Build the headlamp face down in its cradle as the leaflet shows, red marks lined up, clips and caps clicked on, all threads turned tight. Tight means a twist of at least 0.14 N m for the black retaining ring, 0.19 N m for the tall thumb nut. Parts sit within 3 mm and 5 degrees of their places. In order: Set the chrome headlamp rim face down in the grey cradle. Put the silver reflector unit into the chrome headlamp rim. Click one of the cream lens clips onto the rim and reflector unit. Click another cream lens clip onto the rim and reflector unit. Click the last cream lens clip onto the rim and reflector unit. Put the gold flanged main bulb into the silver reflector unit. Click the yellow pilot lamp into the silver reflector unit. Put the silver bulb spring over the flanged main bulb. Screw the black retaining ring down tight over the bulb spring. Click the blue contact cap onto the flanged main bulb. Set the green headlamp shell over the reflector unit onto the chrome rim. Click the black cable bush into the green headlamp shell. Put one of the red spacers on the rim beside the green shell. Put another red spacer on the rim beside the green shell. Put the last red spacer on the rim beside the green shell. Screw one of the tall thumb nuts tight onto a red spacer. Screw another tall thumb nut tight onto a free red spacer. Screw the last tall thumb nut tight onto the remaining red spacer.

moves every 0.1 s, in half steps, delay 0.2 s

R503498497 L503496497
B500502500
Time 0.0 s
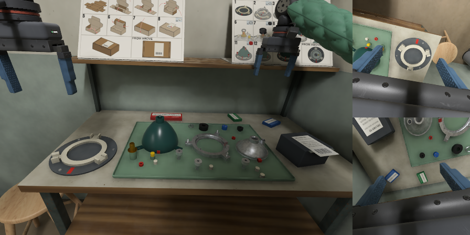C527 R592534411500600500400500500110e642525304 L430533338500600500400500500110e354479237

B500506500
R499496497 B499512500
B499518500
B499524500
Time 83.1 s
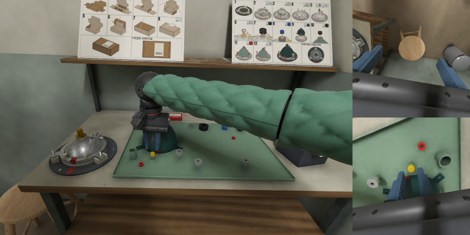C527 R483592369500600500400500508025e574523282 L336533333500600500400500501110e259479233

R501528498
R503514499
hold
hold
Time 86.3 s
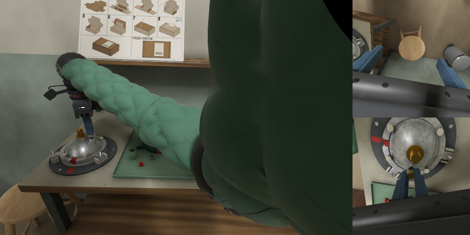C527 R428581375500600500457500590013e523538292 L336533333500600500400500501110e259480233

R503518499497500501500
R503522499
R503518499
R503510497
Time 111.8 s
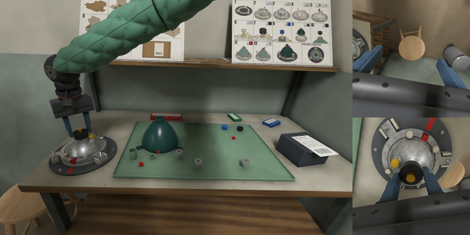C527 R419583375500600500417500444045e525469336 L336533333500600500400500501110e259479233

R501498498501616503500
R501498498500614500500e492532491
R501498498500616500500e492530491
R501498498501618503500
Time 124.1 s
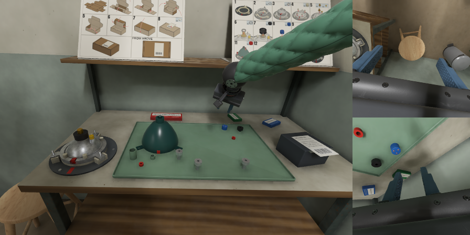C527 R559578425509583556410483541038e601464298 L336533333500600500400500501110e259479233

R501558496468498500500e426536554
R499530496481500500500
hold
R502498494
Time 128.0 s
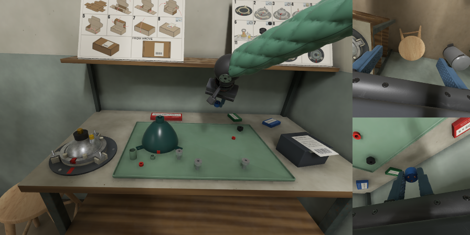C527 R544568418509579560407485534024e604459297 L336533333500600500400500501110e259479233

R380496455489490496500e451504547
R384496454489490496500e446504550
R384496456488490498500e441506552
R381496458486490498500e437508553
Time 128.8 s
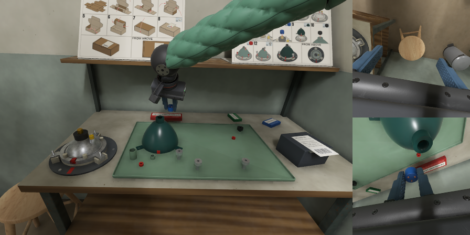C527 R494567401505588547402495521024e587459312 L336533333500600500400500501110e259479233

R382496456488490498500e417512549
R385496459490490499500e416514546
R381496458488490498500e410516545
R384496456488490498500e409514542
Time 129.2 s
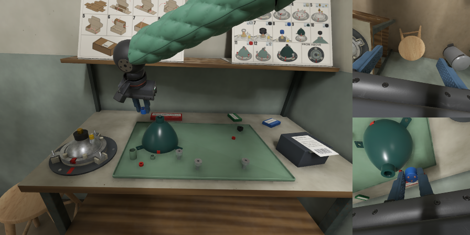C527 R469567392504592540401498515024e573460322 L336533333500600500400500501110e259479233

R383496458487490500500e408514538
R384498456489488501500e405518535
R384496456489488501500e402518531
R388504458489490501500e399524526
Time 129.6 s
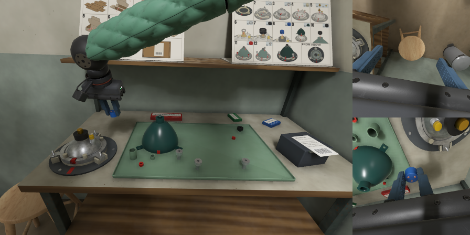C527 R444567383502595532400500507024e555462330 L336533333500600500400500501110e259479233

R400516464489492501500e403530519
R436534475494494500500
R473544487
R497530495
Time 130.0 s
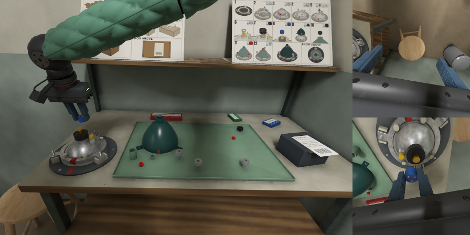C527 R421570375500597525400500500024e537466335 L336533333500600500400500501110e259479233

R503508497
hold
hold
hold
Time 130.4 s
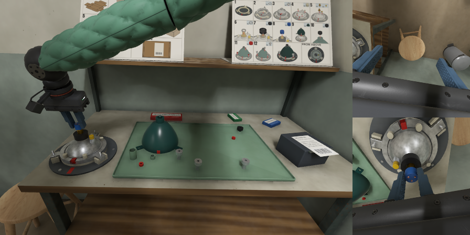C527 R419575375500597524400500500024e532471335 L336533333500600500400500501110e259479233

hold
hold
hold
R503496497
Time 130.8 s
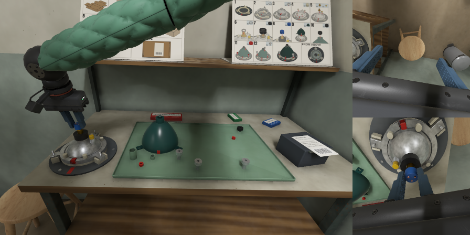C527 R419575374500597524400500500024e532471335 L336533333500600500400500501110e259479233

hold
hold
hold
R503504499
R502514501497500501500
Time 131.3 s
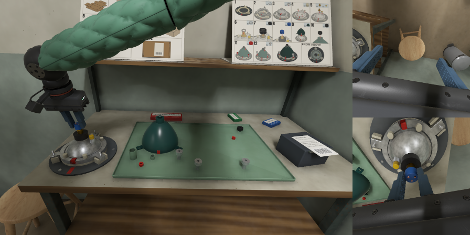C527 R419575374500597525400500500024e532470335 L336533333500600500400500501110e259479233

R502518501
R503514499
R503508497
hold
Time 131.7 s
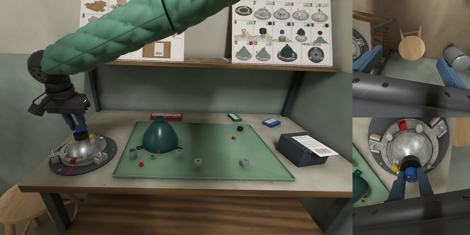C527 R419578375500597523400500500024e532472334 L336533333500600500400500501110e259479233

hold
hold
R503508499
R503514499500500500500
R503520497e481512500
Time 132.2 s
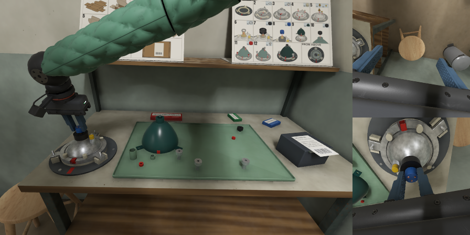C527 R419579375500597524400500499024e532473334 L336533333500600500400500501110e259479233

R503524497
hold
hold
R503518497
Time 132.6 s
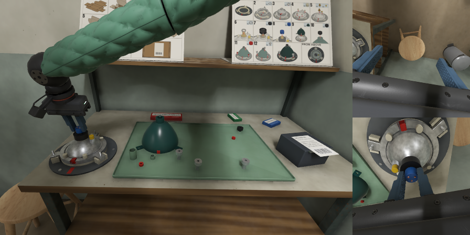C527 R419579375500597525400500500025e531473334 L336533333500600500400500501110e259480233

R503512497
R503510497
hold
hold
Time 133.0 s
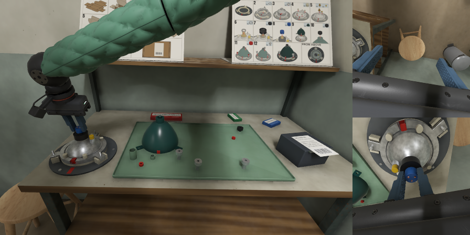C527 R419579375500597524400500499024e531473334 L336533333500600500400500501110e259480233

R503504497498500499510
R503498497498500499509
hold
R503496497500500500500
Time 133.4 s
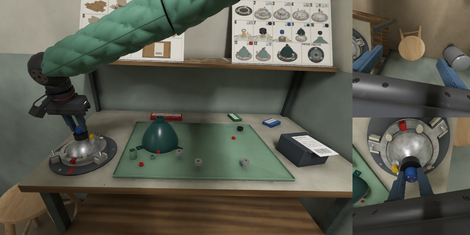C527 R419579375500597524400500499024e532473334 L336533333500600500400500501110e259480233

R501494496
hold
hold
hold
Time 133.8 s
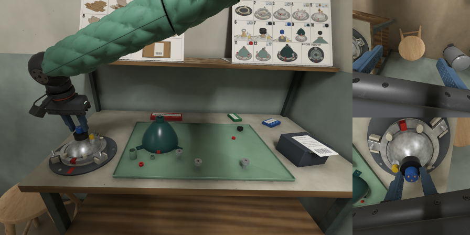C527 R419579375500597524400500499033e532473334 L336533333500600500400500501110e259479233

hold
R503478499
R508458501
R543448510497500501500e531470502
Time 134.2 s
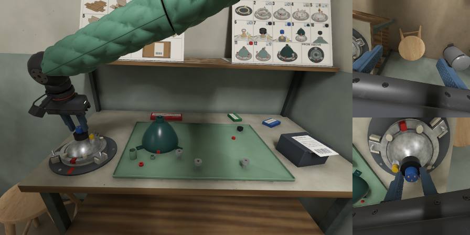C527 R419578375500597524400500499033e532473334 L336533333500600500400500501110e259479233

R582456520494500500500e556466495
R615468528489500501500e576470487
R624484532487500500513e578482479
R630490533485500500500e573492475
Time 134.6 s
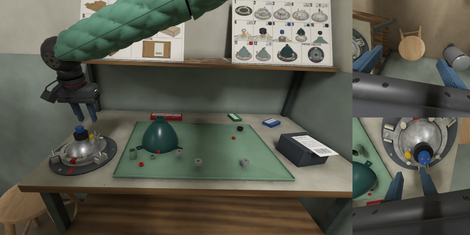C527 R430569378500598521400500499033e540466334 L336533333500600500400500501110e259479233

R628490535485500500500e569490474
R626490534487500500500e563488474
R624490532487500500500e557492474
R628488533487500500500e552492475
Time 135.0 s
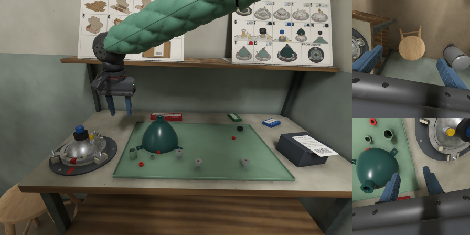C527 R457567386500599511400500499046e559462328 L336533333500600500400500501110e259479233

R621494530487500500500e543498476
R595506524492502499500e524506485
R561518513494500500500
R528516505
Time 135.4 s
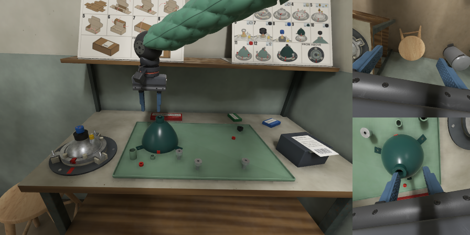C527 R482566393500600502400500499046e573458322 L336533333500600500400500501110e259479233

hold
hold
hold
R503514497
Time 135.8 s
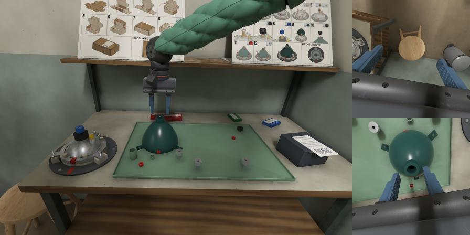C527 R487569395500600500400500499046e575460320 L336533333500600500400500501110e259479233

R503532499501502498500
R501542498
R500536500
R503520499
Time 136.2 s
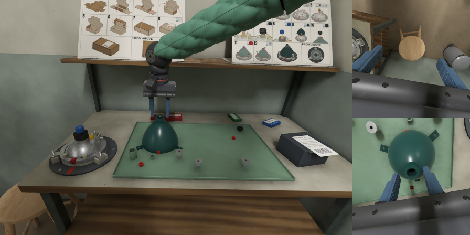C527 R487574395500600500400500500046e574462320 L336533333500600500400500501110e259479233

R503504497
hold
R501498496500500500460
R501498498500500500460
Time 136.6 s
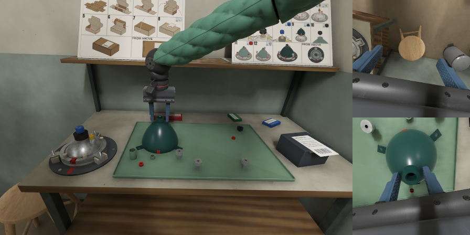C527 R487578395501600500400501500046e573465320 L336533333500600500400500501110e259479233

R503498499500500500460
R503498499500500500460
hold
hold
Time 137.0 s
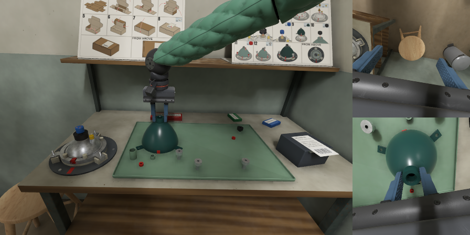C527 R487578395501600500400501500033e573465320 L336533333500600500400500501110e259479233

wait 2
R503486499
R501470498501498503500e493490508
R491438495e499470508
R478408489e501460509
R447402481e481466519
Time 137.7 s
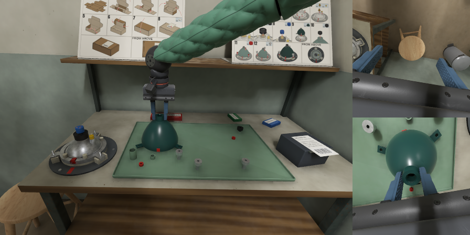C527 R487574395500600500400500499033e573463320 L336533334500600500400500501110e259479233

R418414474e461470530
R395436468
R387450466
R381458464e422500540
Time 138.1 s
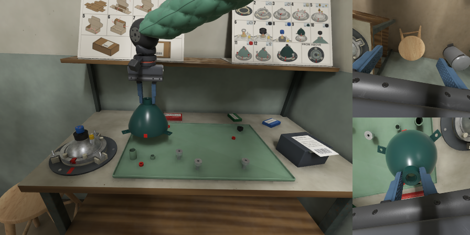C527 R474556391500600501400500499033e573454323 L336533333500600500400500501110e259479232

R385458465e418492541
R382456462e414492540
R386460461e411498536
R388470464500500500500e405508533
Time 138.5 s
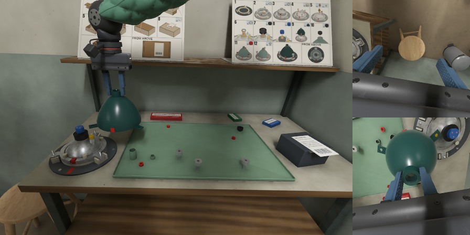C527 R449548384500600500400500499033e559452330 L336533334500600500400500501110e259479233

R391484465e402514530
R412522472e414530521
R439554480e427548512
R472574489e451554503
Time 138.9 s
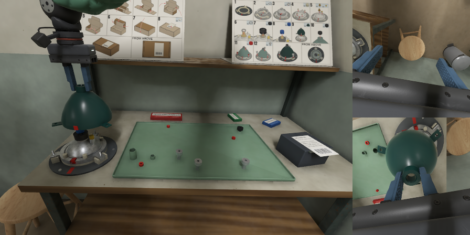C527 R425544376500600500400500499033e542451336 L336533333500600500400500501110e259479233

R492576493e463554499
R503566497e472546497
R503554497e473538498
R503530497
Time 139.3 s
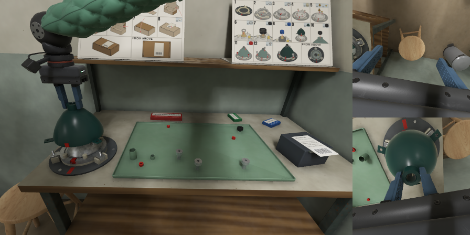C527 R419560374500600500400500499033e533460337 L336533334500600500400500501110e259480233

hold
R501494498
hold
R503498499500502500500
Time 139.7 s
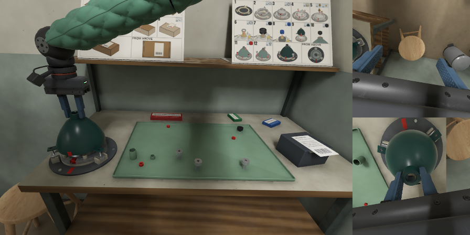C527 R419566374500600500400500499033e532464337 L336533333500600500400500501110e259479233

R503510499
R502522501500502500500
R501528498
R501524498
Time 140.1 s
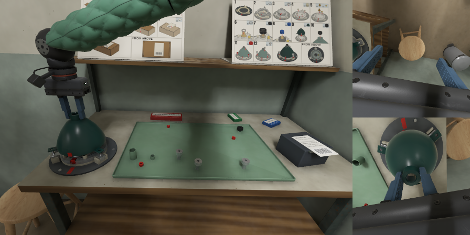C527 R419568374500600500400500500033e531465336 L336533333500600500400500501110e259479233

R501512498
R503500499
hold
hold
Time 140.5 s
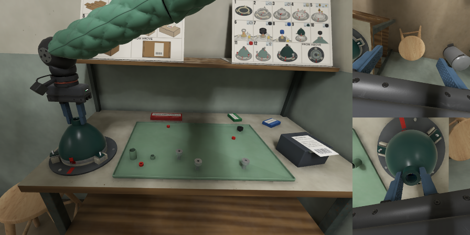C527 R419572375500600500400500501033e530468336 L336533333500600500400500501110e259479233

R503502497500500500510
R503502497500500500508
hold
R503498499
hold
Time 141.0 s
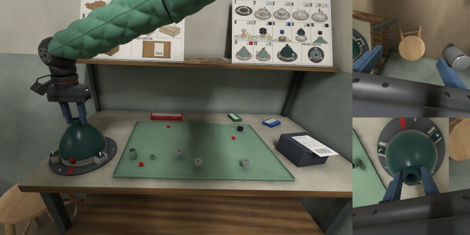C527 R419572374500600500400500500043e530468336 L336533333500600500400500501110e259480233

hold
hold
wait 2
R503472499
R506448500e503474505
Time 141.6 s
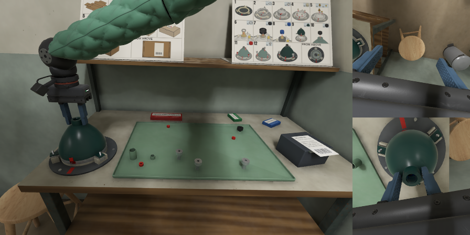C527 R419572375500600500400500500041e530468336 L336533333500600500400500501110e259479233

R534436507502500501500e524462504
R567446513504498501500e550470495
R599474525506500500500e570484485
R616502531506500500500e572496479
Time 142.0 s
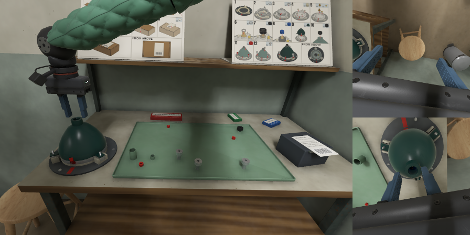C527 R421564375500600501400500500041e534463336 L336533333500600500400500501110e259479233

R622520531506500500500e569504476
R618520532506500500500e565504475
R618522532506500500500e564506472
R616520531506500500500e560508471
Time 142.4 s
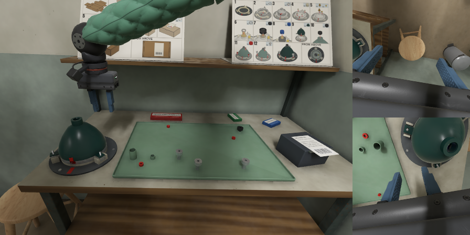C527 R444563382500600505400500500041e552459332 L336533333500600500400500501110e259479233

R622520531506500500500e560506469
R619520530506500500500e551506472
R622520533506500500500e552506468
R620520532506500500500e545508470
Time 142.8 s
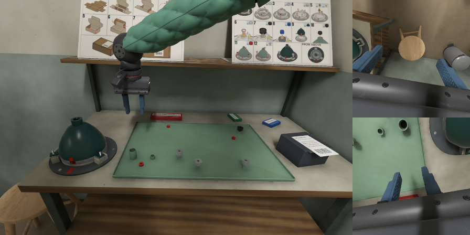C527 R468568389499600509400499500041e567459325 L336533333500600500400500501110e259479233

R622522533509500499500e543508470
R620520532509500499500e539510470
R618518532506500500500e534508473
R620518532506500500500
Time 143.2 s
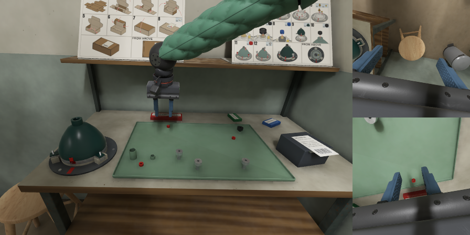C527 R494573397500599514400500500041e581459317 L336533333500600500400500501110e259479233

R618520532508500501500
R621520530508500501500e524516476
R621520530506500500500e519514479
R620518532507500498500e514516483
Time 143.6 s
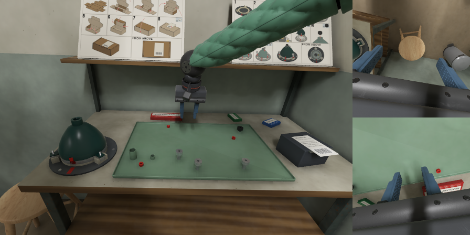C527 R518578404499598519400500500041e590460309 L336533333500600500400500501110e259479233

R621520530507500498500e512520483
R618520532508500501500e506522487
R620520532508500501500e501524492
R622520531508500501500e498528493
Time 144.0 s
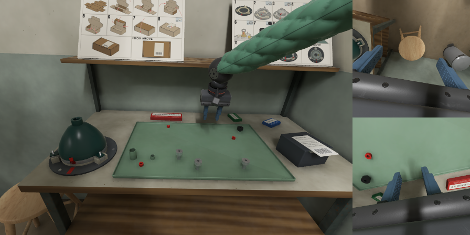C527 R543583412500597524400500500041e596462304 L336533333500600500400500501110e259479233

R618520532506500500500e490534497
R611522527506500500500e484538503
R579524521503500499500
R551530512496500499500
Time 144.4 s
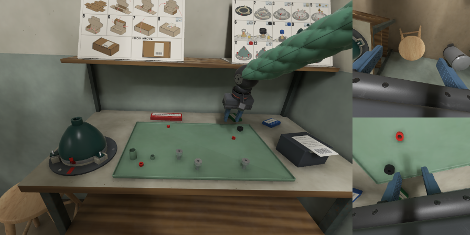C527 R569588419499596528400499499041e599466300 L336533333500600500400500501110e259479233

R518520504
hold
hold
R499494497
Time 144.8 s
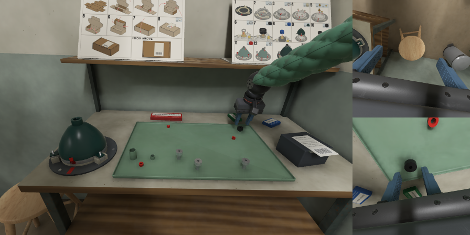C527 R581594423499596527400499499041e596471301 L336533333500600500400500501110e259479233

hold
hold
R498498499
hold
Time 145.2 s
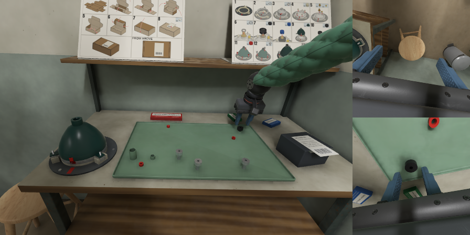C527 R581593423499596527400500499041e596471301 L336533333500600500400500501110e259479233

hold
hold
R501506498490502499500
R501518498477502499500
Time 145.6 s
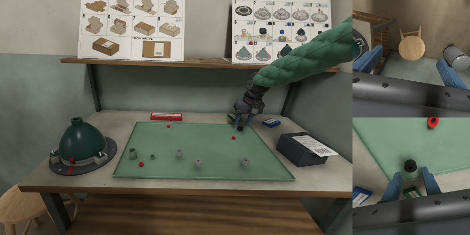C527 R580594423499596527400500499041e595471301 L336533333500600500400500501110e259479233

R499526497479500500500
R499526496487500500500
R502516494
R501502498498500499460
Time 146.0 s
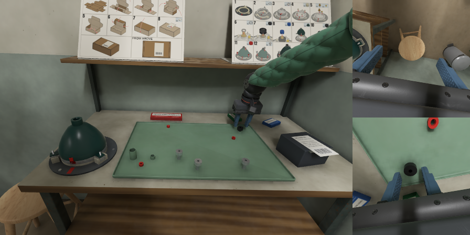C527 R580597423500599517400500500041e588475306 L336533333500600500400500501110e259479233

hold
hold
R501496496
hold
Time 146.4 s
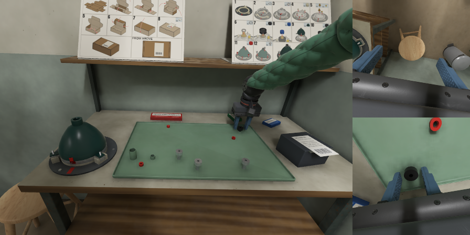C527 R580600423500599514400500500031e586477307 L336533333500600500400500501110e259479232

hold
hold
hold
R486480491513500500500
